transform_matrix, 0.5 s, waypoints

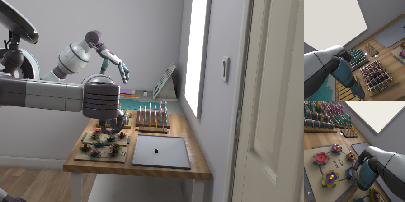R 555 206 42, 0 0 -100, 83 55 0, 0, tips 24 44 134, 27 71 135, 9 55 79. L 501 623 242, 0 0 -100, -100 0 0, 119, tips 21 14 152, 30 -130 154, 6 -130 154. Camera 742 -1548 538, -1 98 -18, 100 2 7
right matrix: -0.552 0.834 -0.003 0.555 0.834 0.552 -0.003 0.206 -0.001 -0.004 -1.000 0.042; gripper: 0.000; thumb: 0.024 0.044 0.134; index: 0.027 0.071 0.135; middle: 0.009 0.055 0.079
left matrix: 0.000 -1.000 0.000 0.501 -1.000 0.000 0.000 0.623 0.000 0.000 -1.000 0.242; gripper: 0.119; thumb: 0.021 0.014 0.152; index: 0.030 -0.130 0.154; middle: 0.006 -0.130 0.154

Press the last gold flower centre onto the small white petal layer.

right matrix: -0.552 0.834 -0.002 0.555 0.834 0.552 -0.003 0.206 -0.001 -0.003 -1.000 0.037; thumb: 0.025 0.049 0.131; index: 0.028 0.066 0.133
